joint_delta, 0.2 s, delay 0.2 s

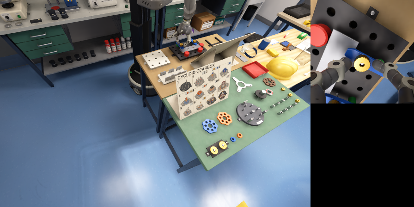R joints 22 38 12 132 -40 15 -160, 429 -67 905, 0 0 -100, -100 1 0, 39, tips 0 -32 176, 30 124 157, 0 30 178, -30 125 157. Torso joints 892. Base. Camera 852 -1098 1588, -29 45 -84, 81 59 4

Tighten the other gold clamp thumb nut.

R499500499500502499503491t500505500i500500500m500495500r500500500 B500500500
